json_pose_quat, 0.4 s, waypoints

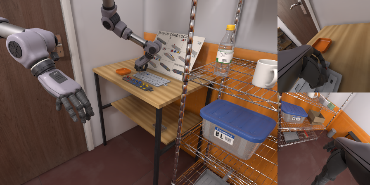R 167 -271 969, 0 0 -100, 100 0 0, 96, tips 15 -12 123, 26 105 124, 5 106 125, -16 106 122, -40 102 103. L 109 507 820, -4 25 -97, 93 37 5, 0, tips 15 -37 108, 21 -54 110, 5 -44 67, -12 -41 59, -27 -39 54. Base. Camera 528 -640 1273, -32 83 -45, 94 35 -1
{"right": {"position": [0.167, -0.271, 0.969], "rotation": [0.000, -0.707, -0.707, 0.000], "gripper": 0.096, "thumb": [0.015, -0.012, 0.123], "index": [0.026, 0.105, 0.124], "middle": [0.005, 0.106, 0.125], "ring": [-0.016, 0.106, 0.122], "little": [-0.040, 0.102, 0.103]}, "left": {"position": [0.109, 0.507, 0.820], "rotation": [0.090, -0.555, -0.822, -0.093], "gripper": 0.000, "thumb": [0.015, -0.037, 0.108], "index": [0.021, -0.054, 0.110], "middle": [0.005, -0.044, 0.067], "ring": [-0.012, -0.041, 0.059], "little": [-0.027, -0.039, 0.054]}, "base": [0.000, 0.000, 0.000]}

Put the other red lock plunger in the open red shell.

{"left": {"position": [0.006, 0.393, 0.832], "rotation": [0.105, -0.445, -0.886, -0.081], "thumb": [0.016, -0.042, 0.106], "index": [0.021, -0.050, 0.108], "middle": [0.005, -0.044, 0.066], "ring": [-0.011, -0.041, 0.059], "little": [-0.027, -0.038, 0.055]}}
